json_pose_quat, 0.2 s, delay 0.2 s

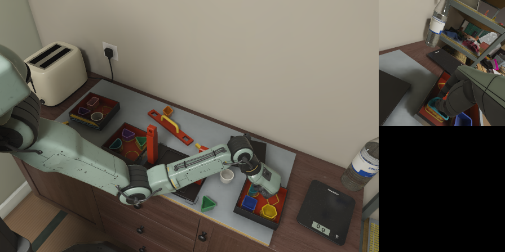R 507 -544 852, 14 7 -99, 10 -99 -5, 0, tips 19 43 148, 22 64 151, 8 54 76, -13 51 67. Base. Camera -177 -501 1798, 64 25 -72, 42 -90 7
{"arm": {"position": [0.507, -0.544, 0.852], "rotation": [0.030, -0.996, -0.046, -0.071], "gripper": 0.000, "thumb": [0.019, 0.043, 0.148], "index": [0.022, 0.064, 0.151], "middle": [0.008, 0.054, 0.076], "ring": [-0.013, 0.051, 0.067]}, "base": [0.000, 0.000, 0.000]}

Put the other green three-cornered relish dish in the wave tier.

{"arm": {"gripper": 0.006, "thumb": [0.019, 0.039, 0.148], "index": [0.021, 0.073, 0.149], "middle": [0.008, 0.053, 0.082], "ring": [-0.013, 0.050, 0.075]}}
